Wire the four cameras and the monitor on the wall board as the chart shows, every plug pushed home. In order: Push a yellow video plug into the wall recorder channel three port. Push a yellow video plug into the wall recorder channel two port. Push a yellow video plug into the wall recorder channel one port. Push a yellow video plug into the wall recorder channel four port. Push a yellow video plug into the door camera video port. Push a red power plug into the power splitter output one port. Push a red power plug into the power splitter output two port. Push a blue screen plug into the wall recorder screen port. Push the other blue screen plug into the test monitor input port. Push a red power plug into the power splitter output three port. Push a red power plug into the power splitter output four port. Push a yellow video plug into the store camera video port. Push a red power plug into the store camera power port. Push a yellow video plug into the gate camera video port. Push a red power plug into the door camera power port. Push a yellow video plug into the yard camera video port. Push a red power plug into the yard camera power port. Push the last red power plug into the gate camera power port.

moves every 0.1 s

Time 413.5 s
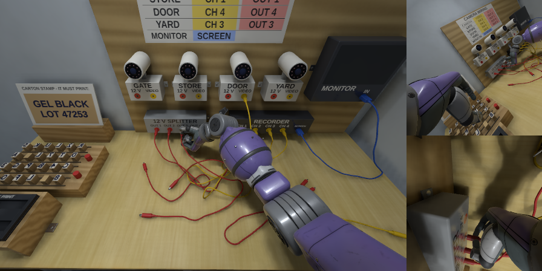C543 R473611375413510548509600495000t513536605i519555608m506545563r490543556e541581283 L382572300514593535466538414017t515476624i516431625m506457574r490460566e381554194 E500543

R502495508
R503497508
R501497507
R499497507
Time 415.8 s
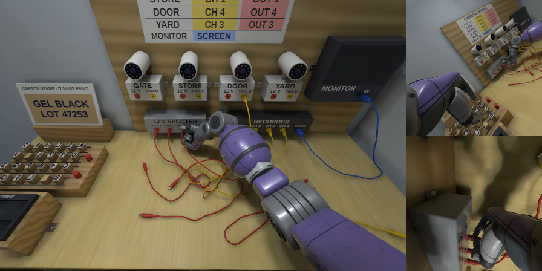C543 R473610377413510548509599495000t512536605i519556608m506545563r490543556e540579285 L382572300514593535466538414017t515476624i516431625m506457574r490460566e381554194 E500543

hold
R500498504501500500500t505513493i503485491
R500500501500500500500t502505498i501494497
R500500500500500500500t500499500i500501500
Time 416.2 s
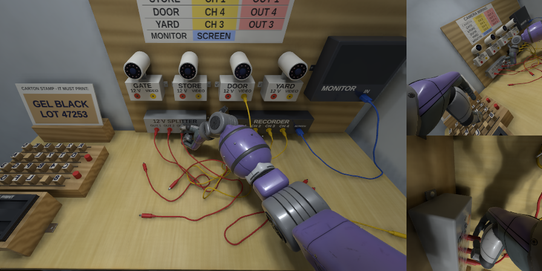C543 R473610376413510549509599495000t512536605i518556609m506545563r490543556e540579284 L382572300513593535466538414017t515476624i516431625m506457574r490460566e381554194 E500543

R501500500t500499500
R506500495t500498500i500501500
R513498488t500497500i500502500
R517493479t500494501i499506499m500499502r500499502
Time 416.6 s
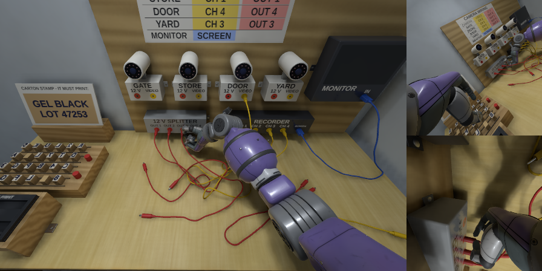C543 R477610372413510549509599495004t512533605i518559609m506545563r490543556e543582282 L382572299514593535466538414017t515476624i516431625m506457574r490460566e381554194 E500543

R517487472t502493501i499509499m500499505r500499505
R516480465501498498500t504496500m500500506r500497506e530517480
R516473461501495495500t504498500m500500506r500498506
R517468460503488489500m500500506r500499505
